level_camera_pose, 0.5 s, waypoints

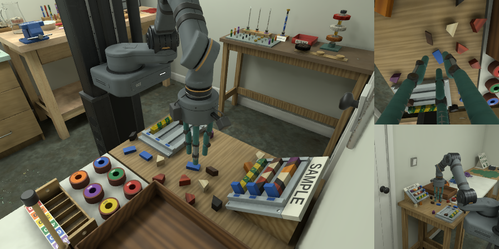R 22 472 495, -1 100 0, -13 0 -99, 38. Base. Camera 531, -1 59 80, 100 1 0
R505618374499600500487500401038 B500500500

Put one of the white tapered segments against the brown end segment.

R509621357499600499443499418038
